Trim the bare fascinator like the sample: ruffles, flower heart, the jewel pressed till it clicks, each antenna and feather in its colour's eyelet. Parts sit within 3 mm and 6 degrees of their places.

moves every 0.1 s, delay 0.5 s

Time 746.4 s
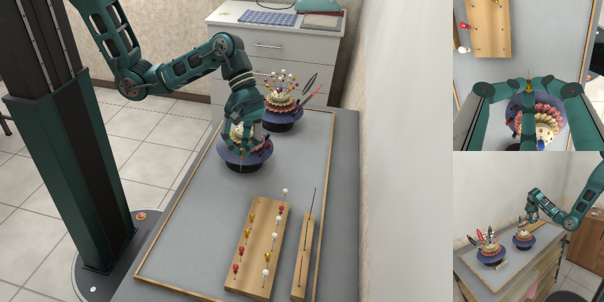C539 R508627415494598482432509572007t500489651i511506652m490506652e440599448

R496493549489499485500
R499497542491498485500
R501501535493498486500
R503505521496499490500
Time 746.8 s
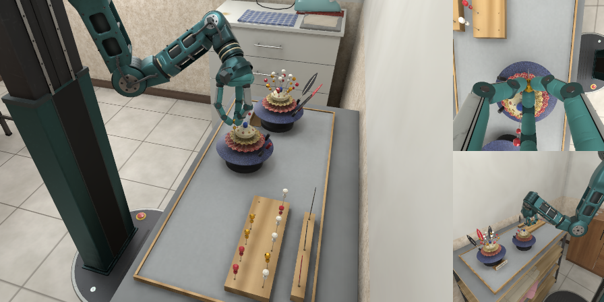C539 R504620437500593462431528567007t500489651i511506652m490506652e434600456

R504506509499499494500
R503505502
hold
hold
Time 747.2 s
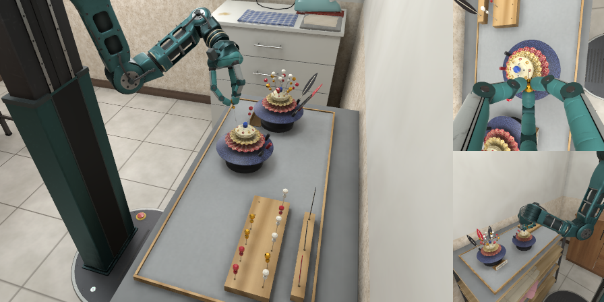C539 R503618455520584449438551560007t500489651i511506652m490506652e429601461

hold
R501501498
R501504497501501501500
R501505496
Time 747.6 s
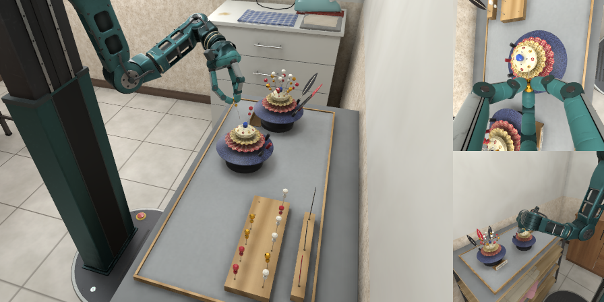C539 R504620459526581447442557558007t500489651i511506652m490506652e428601462

R502504497
R502504497
R501504498
R501504498
R501503498
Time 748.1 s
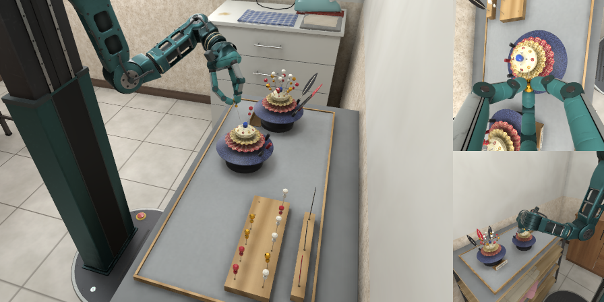C539 R504620459526581447442556558007t500489651i511506652m490506652e428601461

R501502498
hold
hold
hold
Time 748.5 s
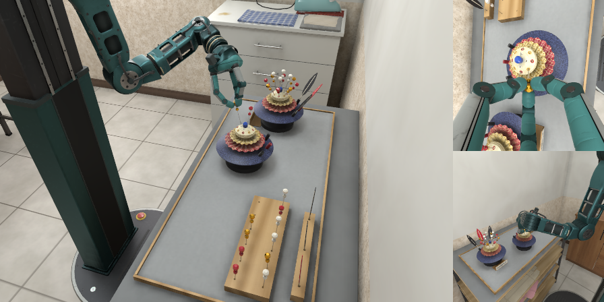C539 R505622458525581448442556559007t500489651i511506652m490506652e428601461

R500502499
R501504498
R502505497
R502504497t500506497i491495495m510494494
